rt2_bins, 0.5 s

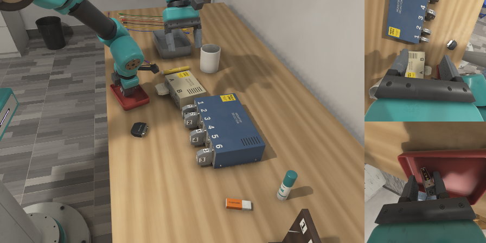R 537 240 32, -17 39 -91, 38 -82 -42, 36. L 740 130 242, 10 -49 -87, -98 -19 0, 70. Camera 645 -585 611, 9 73 -68, 99 -12 1

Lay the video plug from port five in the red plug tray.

0 131 121 129 128 128 128 151 128 128 128 128 128 128 65
